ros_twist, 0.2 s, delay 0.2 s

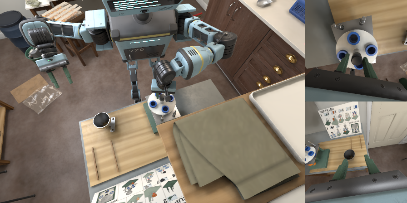R 397 -411 337, 73 19 -66, 25 -97 0, 50. L 480 43 220, 0 1 -100, -25 -97 -1, 40. Base. Camera 849 -69 900, -46 7 -89, 17 99 0

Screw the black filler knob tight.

right_twist: {linear: {x: 0.000, y: 0.000, z: 0.000}, angular: {x: 0.00, y: 0.00, z: 0.00}}
right_gripper: {position: 0.050}
left_twist: {linear: {x: 0.000, y: -0.003, z: 0.004}, angular: {x: 0.00, y: 0.00, z: 1.01}}
left_gripper: {position: 0.025}
cmd_vel: {linear: {x: 0.000, y: 0.000}, angular: {z: 0.00}}
